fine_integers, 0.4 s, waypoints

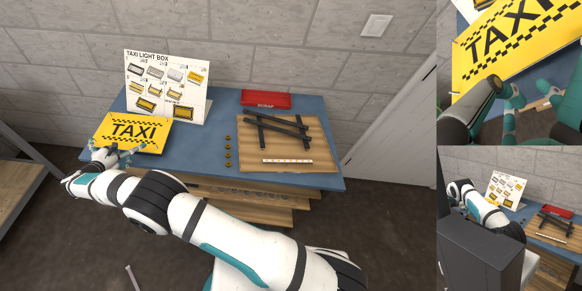R 471 676 78, 88 1 -47, -47 -1 -88, 64, tips 0 23 115, 112 -36 129, 29 40 146, -29 39 146, -112 -36 129. Base. Head 8 53. Camera 14 202 795, 59 8 -80, 14 -99 0
47081,67607,7848,-15696,15437,-9294,6415,0,2259,11451,11176,-3630,12912,2872,3979,14628,-2869,3920,14625,-11152,-3617,12941,0,0,0,1396,9263

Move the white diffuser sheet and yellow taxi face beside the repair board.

49787,67393,7724,-15692,15442,-9288,6400,0,2289,11490,11233,-3634,12959,2945,4031,14702,-2879,3922,14619,-11155,-3624,12934,-5,1,-1,1379,9261
